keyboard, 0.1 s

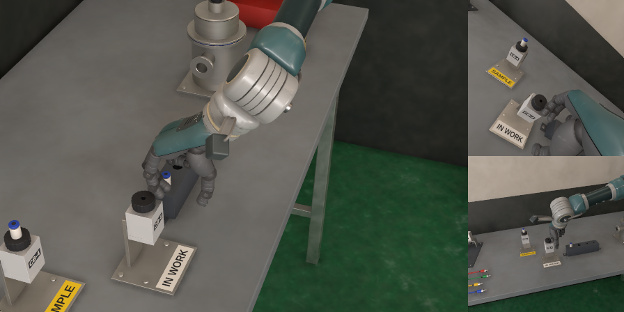R -67 700 777, 0 100 0, -94 0 33, 45, tips 15 16 124, 22 78 125, 6 75 125, -10 40 66, -21 39 59. Base. Camera 836, 1 63 78, 100 -1 0

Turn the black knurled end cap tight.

> a9 s15 x3 B 0 0 0.1
